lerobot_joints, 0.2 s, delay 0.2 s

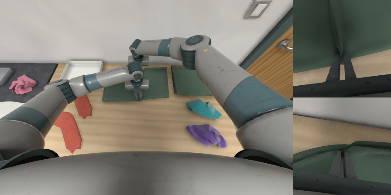R joints 77 -4 -112 49 83 -59 60, 745 53 820, 21 0 -98, 0 -100 0, 9. L joints 52 22 -76 102 55 -94 74, 521 53 818, 0 -1 -100, 0 -100 1, 12. Torso joints 802. Base. Head 0 60. Camera 123 1 1510, 50 0 -87, 0 -100 0
{"right_j1.pos": 77.3, "right_j2.pos": -3.8, "right_j3.pos": -111.8, "right_j4.pos": 49.1, "right_j5.pos": 82.5, "right_j6.pos": -59.3, "right_j7.pos": 59.9, "right_grip.pos": 7, "left_j1.pos": 52.0, "left_j2.pos": 21.9, "left_j3.pos": -76.3, "left_j4.pos": 101.6, "left_j5.pos": 55.1, "left_j6.pos": -94.1, "left_j7.pos": 73.6, "left_grip.pos": 9, "t1.pos": 801.8, "forward.pos": 0.0, "left.pos": 0.0, "turn_left.pos": 0.0, "pan.pos": 0.1, "tilt.pos": 59.9}

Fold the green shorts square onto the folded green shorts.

{"right_j1.pos": 77.3, "right_j2.pos": -3.7, "right_j3.pos": -112.0, "right_j4.pos": 49.6, "right_j5.pos": 82.0, "right_j6.pos": -59.0, "right_j7.pos": 60.5, "right_grip.pos": 7, "left_j1.pos": 52.0, "left_j2.pos": 21.7, "left_j3.pos": -76.5, "left_j4.pos": 101.2, "left_j5.pos": 55.0, "left_j6.pos": -94.3, "left_j7.pos": 73.6, "left_grip.pos": 7, "t1.pos": 801.6, "forward.pos": 0.0, "left.pos": 0.0, "turn_left.pos": 0.0, "pan.pos": 0.1, "tilt.pos": 59.8}
